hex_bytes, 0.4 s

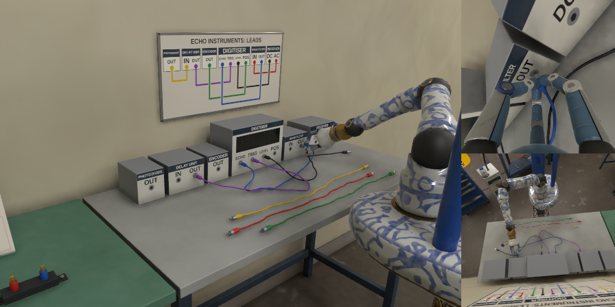R 346 516 1623, -58 52 63, 36 86 -37, 4, tips 0 -6 144, 11 4 146, -12 4 145. Base. Camera 1435, 1 33 95, 100 -2 0

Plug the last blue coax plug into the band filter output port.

8037F9810800800800FFF800800800800800800800800800800800800
